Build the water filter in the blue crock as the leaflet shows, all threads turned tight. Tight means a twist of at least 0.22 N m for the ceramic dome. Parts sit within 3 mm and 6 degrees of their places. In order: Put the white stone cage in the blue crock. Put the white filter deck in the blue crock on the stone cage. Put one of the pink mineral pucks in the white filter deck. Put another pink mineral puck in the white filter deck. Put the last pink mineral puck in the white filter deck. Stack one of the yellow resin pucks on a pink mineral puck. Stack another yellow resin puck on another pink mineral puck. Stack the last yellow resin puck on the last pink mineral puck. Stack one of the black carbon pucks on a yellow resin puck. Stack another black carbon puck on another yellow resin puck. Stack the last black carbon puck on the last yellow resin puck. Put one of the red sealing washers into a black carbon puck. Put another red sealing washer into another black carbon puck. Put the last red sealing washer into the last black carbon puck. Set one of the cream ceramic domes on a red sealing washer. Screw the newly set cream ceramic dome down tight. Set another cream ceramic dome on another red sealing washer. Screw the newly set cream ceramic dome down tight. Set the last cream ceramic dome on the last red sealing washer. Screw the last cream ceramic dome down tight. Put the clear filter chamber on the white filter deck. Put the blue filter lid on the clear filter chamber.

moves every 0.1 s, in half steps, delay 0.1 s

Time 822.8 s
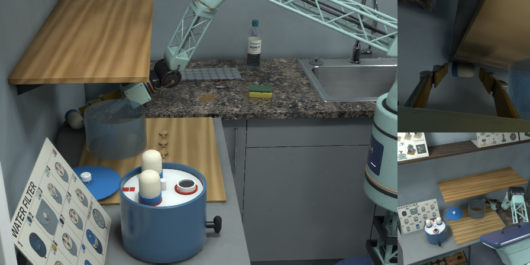C526 R396725748412541475527500404103e534592750

R464510492
R474504494
R486504495
R494504498
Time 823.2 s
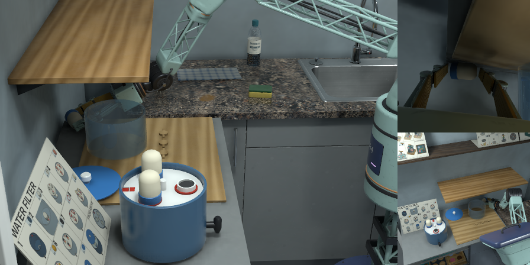C526 R389727746412541475527500404103e531597747

hold
hold
R500500500500500500460
R500500500500500500460
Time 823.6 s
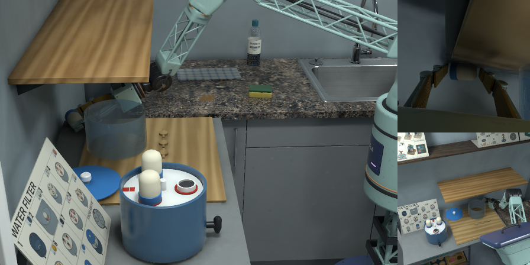C526 R389728746412541476527500404103e531598747

R500500500500500500460
R500500500500500500460
R500500500500500500490
R500500500500500500490
